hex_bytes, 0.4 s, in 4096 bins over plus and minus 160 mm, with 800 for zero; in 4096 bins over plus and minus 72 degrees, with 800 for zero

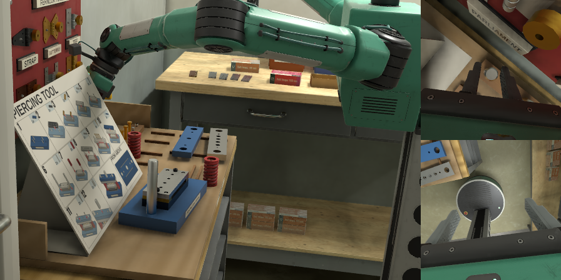R 140 226 1874, 0 100 -1, 16 1 99, 110. L -304 432 1460, -46 86 -20, -38 0 92, 32. Base. Camera 566, 2 31 95, 100 -6 0

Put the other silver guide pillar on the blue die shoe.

7FC8017FF8008008000007FE7FE8077FD7F77F5FF3800800800
